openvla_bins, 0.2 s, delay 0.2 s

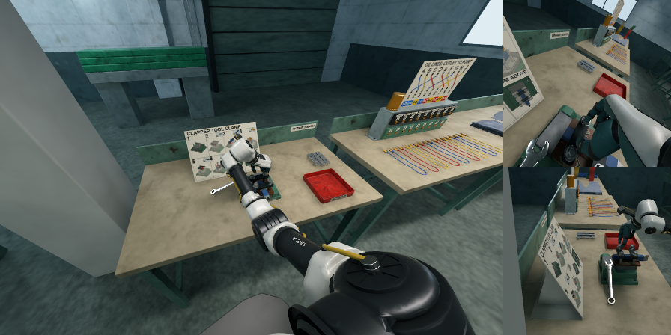R 38 12 836, -9 61 79, 92 -25 30, 18, tips 15 24 124, 15 70 125, 7 43 74, -10 40 66, -21 39 60. Base. Camera 1568, 0 -76 -65

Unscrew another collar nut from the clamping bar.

118 134 128 129 152 149 47 128 128 128 128 128 128 128 128 128 128 128 128 128 128 128 128 128 128
